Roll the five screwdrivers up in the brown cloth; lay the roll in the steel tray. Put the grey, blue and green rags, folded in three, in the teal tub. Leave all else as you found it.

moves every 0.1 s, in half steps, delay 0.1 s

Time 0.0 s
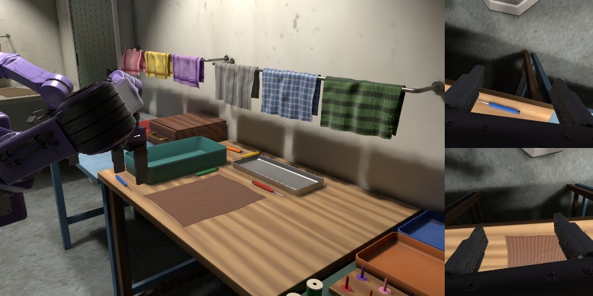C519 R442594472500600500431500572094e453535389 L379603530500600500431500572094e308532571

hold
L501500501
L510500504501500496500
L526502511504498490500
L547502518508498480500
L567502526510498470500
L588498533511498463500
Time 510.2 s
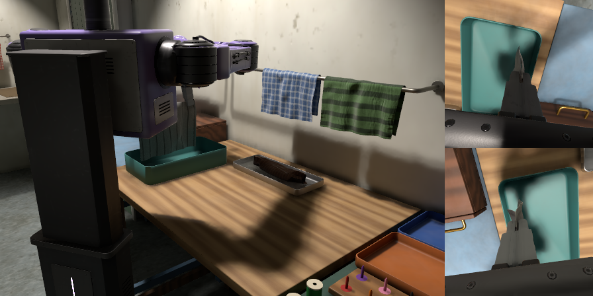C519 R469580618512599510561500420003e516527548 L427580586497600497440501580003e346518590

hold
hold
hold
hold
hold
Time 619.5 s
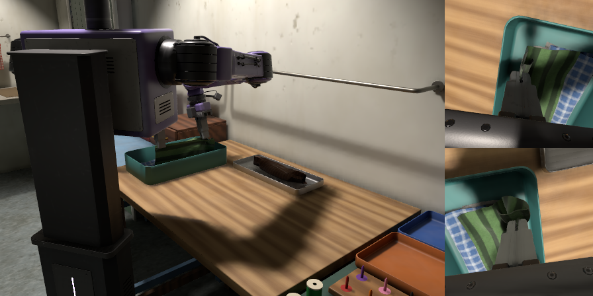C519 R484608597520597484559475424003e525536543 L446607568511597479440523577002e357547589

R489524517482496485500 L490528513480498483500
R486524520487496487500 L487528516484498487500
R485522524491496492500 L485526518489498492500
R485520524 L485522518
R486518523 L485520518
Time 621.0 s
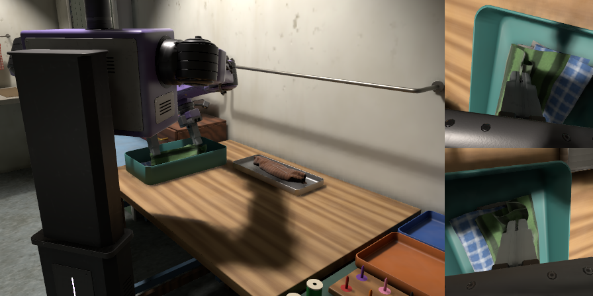C519 R477617606531591473559459430003e500543552 L440617576523591467441540570002e345554583

R507480493490500490500
R508482491489500489500
R511484489487500487500
R511488489487500487500
R514490486487500487500
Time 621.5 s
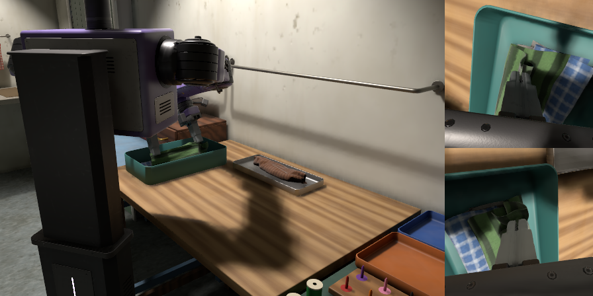C519 R478614605537586466556450434003e496541553 L440617576523591467441540570002e345554583

R514492486489500489500
R511494489491500492500
hold
R504498499
hold
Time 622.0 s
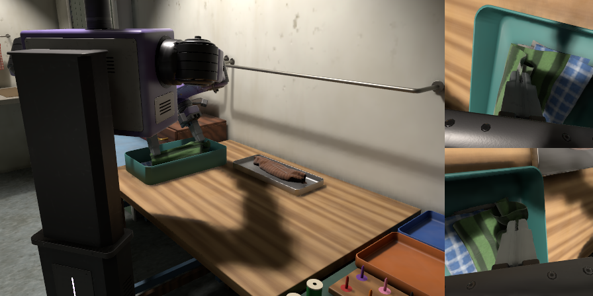C519 R480612602543581459552441438003e493541554 L440617576523591467441540570003e345554583

hold
R503508503
R501516504
R499522504
R496520507501498501500
R493518513504498501500 L497506503501500501500
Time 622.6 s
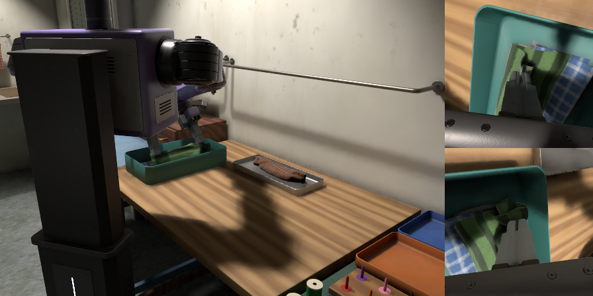C519 R480615603543581459551441438003e490543553 L440617576523591467441540570002e345554583

R490514518506500503500 L494510506503500503500
R487514521507500504500 L493512510503500503500
R485514521509498506500 L492512511504500504500
R485514521511498508500 L492512511504500504500
R486514523513498510500 L492512511504500504500
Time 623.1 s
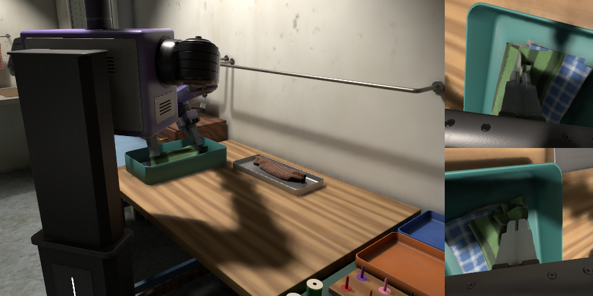C519 R477618607540584463554445436003e483545553 L439619578522593469440538571002e345554583

R486512523514498511500 L493512510504500504500
R486512523514498511500 L493512510504500504500
R490508516 L493510507
R494504509506500506500
hold
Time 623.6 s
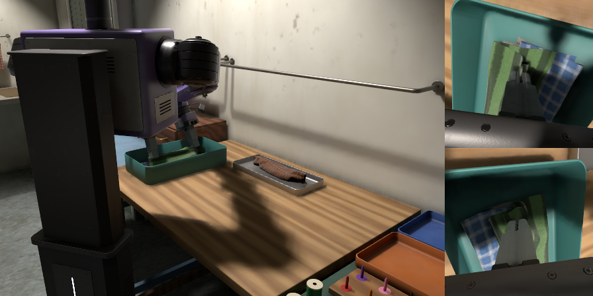C519 R474621611534589470558455432003e484545553 L437621580520594472439534571002e345554583

hold
hold
R501504504506500503500 L497504503501500501500
R499508507510500507500 L494508506503500503500
R497512509514500511500e549500498 L494512509
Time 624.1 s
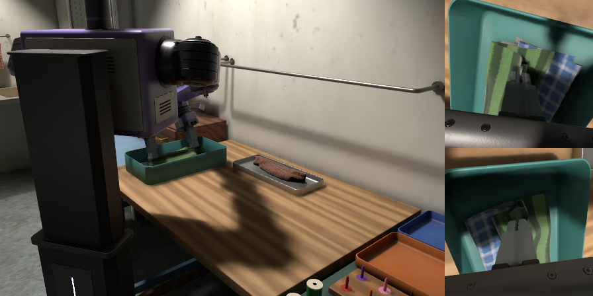C519 R473621611533590472559457431003e485545553 L437621580520594472439534572002e345554583

R494512509516500513500e551502497 L494514509503502506500
R496514507516500513500 L494514506506502506500
R496514507516500513500 L494514506509502508500
R496514507513500513500 L496514504510500510500
R497512506511500511500 L496514504510500510500
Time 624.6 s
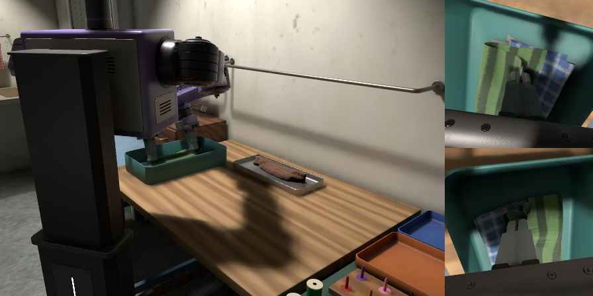C519 R472624613525595482562470427003e495545552 L436624582516596476438529573002e345554584

R499510504509500508500 L497510503507500507500
hold
hold
hold
R501498501501500499521 L500502500500502500521
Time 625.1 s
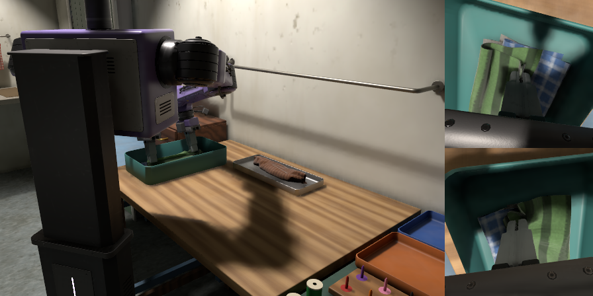C519 R472626614520597487563477426003e500545552 L435626583512597481437523574002e347554584

hold
R500500500 L501500499500500500500
hold
hold
hold
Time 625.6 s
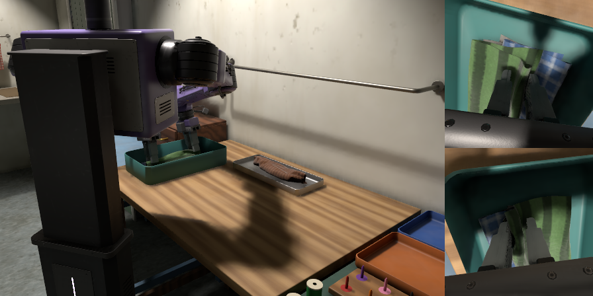C519 R472626614520597487563477426024e500545552 L435626583512597481437523574023e347554584

R499498499501500501500 L499500501501500501500
R494496506507502507500 L496498507506502506500
R492492511511502511500 L490494513511502508500e506496503
R492486514516502513500 L489488514514502511500
R492480511516502513500 L489482514516502513500
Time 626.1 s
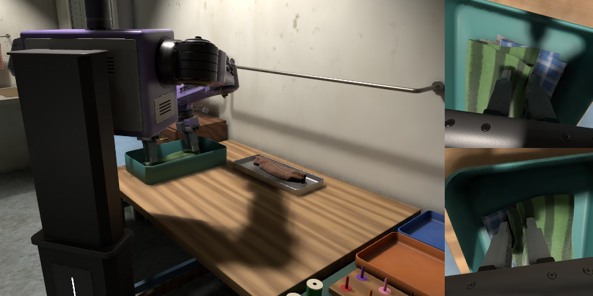C519 R471626615517598491563482425024e502544551 L434626584509598483437519575023e348554585

R494470509514502511500 L492474511513502513500
R496462504510502510505 L496466507511502511504
R503450497507502507500e541480490 L500454503509502508500
R508440491506504506504 L504444496509502506505e509474511
R515430484506504506500 L510434490507504504500e513470513
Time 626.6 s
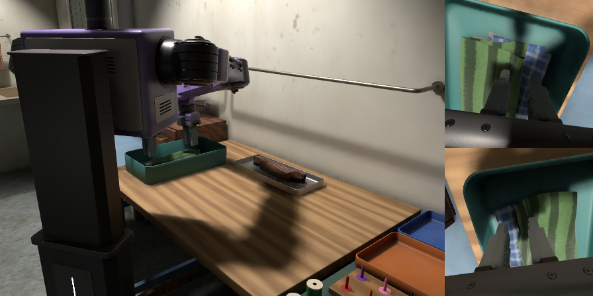C519 R470619616509600500563495423029e510540550 L433619586501600493437506577027e350549587

R521426479504504504504 L515426484504504504504e518464515
R525426474504502504500 L520422480504504504500e524458518
R527428473503504503504 L522424477503504503504e528458517
R529430470 L527426476503504503500e533458515
R532430467500504500504 L530426473500504503504e537458514
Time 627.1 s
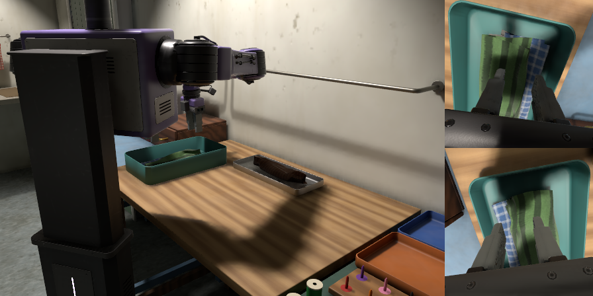C519 R474602612506600505561500421041e523533545 L436603583498600498439501579040e354541590

R538430462499504499500 L535426467499504501500
R539436460497504500500 L537432466500504500500
R528456472 L525454474
R514480486 L513478487500502500500
R503496497
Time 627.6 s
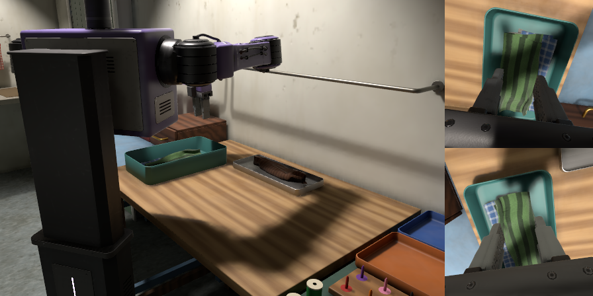C519 R482588604505600505559501419045e533524538 L443588576497600499441500581044e362531593

hold
hold
R510484487499504501512 L503484489500502500513
R520468474499506501525 L508468477501504499525e510488501
R528456466499506504500 L511456469501506499500
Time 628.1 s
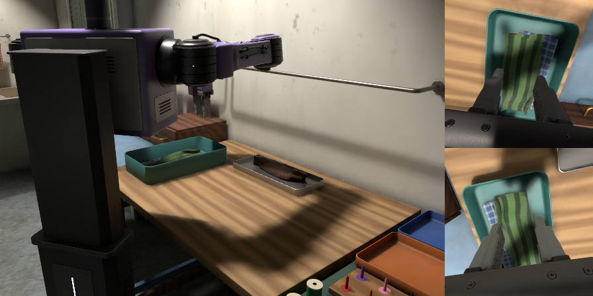C519 R482587603505600504558500419050e533523537 L444587575497600498442500581055e363530593

R528454466497506506512e531486469 L511456469503508497513
R527454467496506504500 L510454470500508497500
R527456467496508504513 L508454472500508497512
R527456467496508504500 L510456470500506497500
R525458469496506504500 L510458470501506499500e517476500
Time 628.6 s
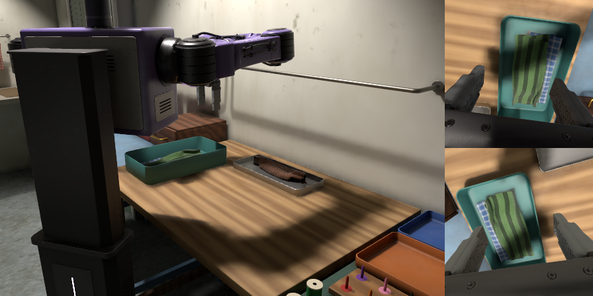C519 R489577596502600502554500416094e540518530 L446577569499600499446500584094e366524593

R517470477497504503500 L507470479501504499500e513482498
Le503494500
hold
hold
hold
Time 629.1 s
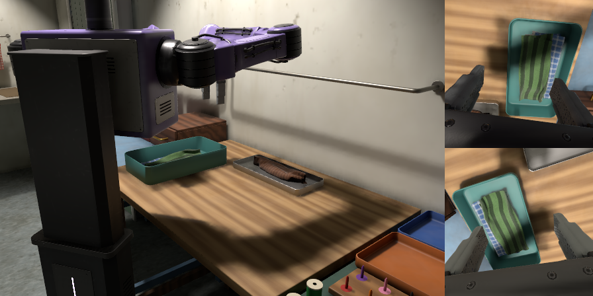C519 R492571592500600500551500414094e544516525 L447571564500600500449500586094e368520593

hold
R501500499
R501500499 L501500499
R501500499 L501500499
hold
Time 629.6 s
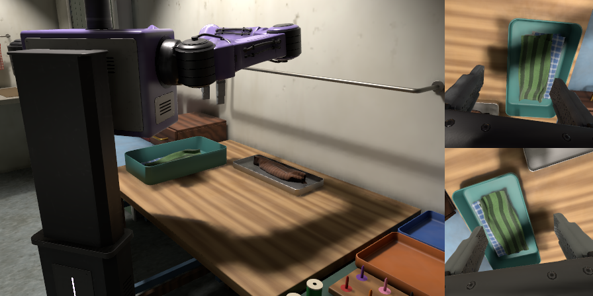C519 R492571592500600500551500414094e544516525 L447571565500600500449500586094e368521593

L500500497
hold
hold
L500500500
hold
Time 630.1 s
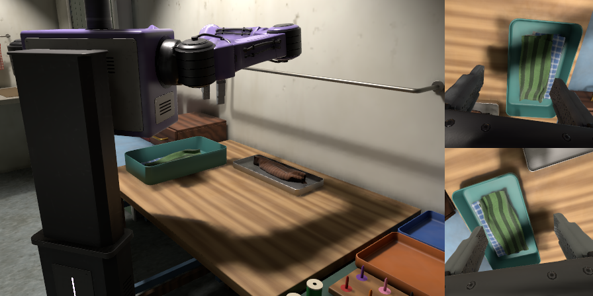C519 R492571591500600500551500414094e544516525 L447571564500600500449500586094e368520593

hold
hold
hold
hold
hold
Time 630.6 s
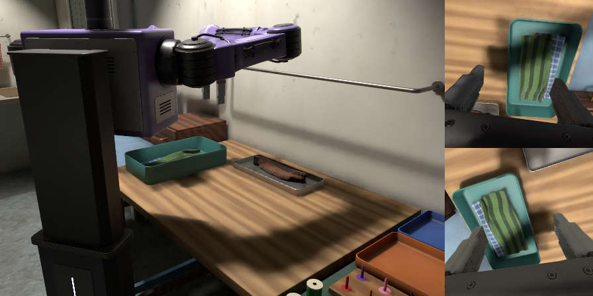C519 R492571592500600500551500414094e544516525 L447571564500600500449500586094e368520593

hold
hold
hold
hold
hold
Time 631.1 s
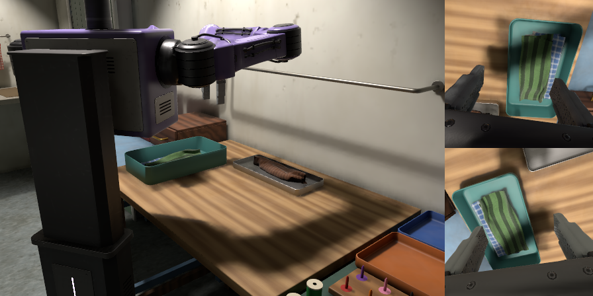C519 R492571591500600500551500414094e544516525 L447571564500600500449500586094e368520593

done
